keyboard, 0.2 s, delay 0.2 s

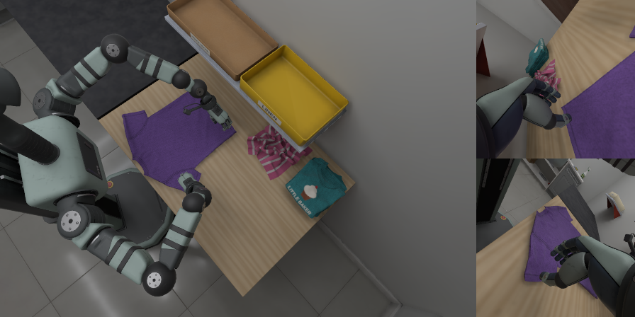R -142 1059 238, -2 100 2, -59 -3 81, 35, tips 13 16 104, 18 64 105, 3 64 105, -11 64 102. L -20 1050 507, 6 100 2, -81 4 58, 36, tips 12 -15 105, 17 -64 105, 3 -63 105, -11 -64 102. Base. Camera 1963, 5 95 32, 100 -6 0

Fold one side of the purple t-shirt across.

R> f3 w2 L> d8 f5 w1
